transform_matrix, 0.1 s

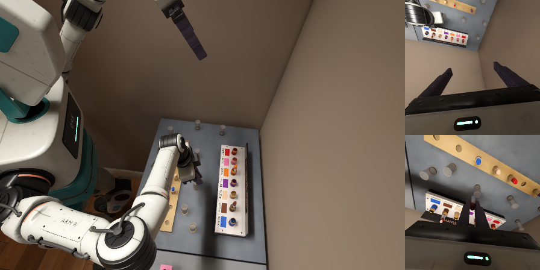R 508 -157 102, 33 -4 -94, 11 99 0, 14. L 533 39 550, 50 0 -86, 0 100 0, 128. Base. Camera 383 -514 858, 21 58 -79, 96 -28 5
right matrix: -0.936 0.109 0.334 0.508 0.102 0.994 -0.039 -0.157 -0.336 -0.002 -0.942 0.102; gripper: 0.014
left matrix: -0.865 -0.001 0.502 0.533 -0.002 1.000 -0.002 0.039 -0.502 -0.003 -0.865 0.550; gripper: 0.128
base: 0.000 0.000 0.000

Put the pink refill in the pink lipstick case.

right matrix: -0.933 0.108 0.342 0.560 0.102 0.994 -0.036 -0.138 -0.344 0.001 -0.939 0.110; gripper: 0.000
left matrix: -0.865 0.000 0.501 0.533 -0.002 1.000 -0.003 0.039 -0.501 -0.003 -0.865 0.550
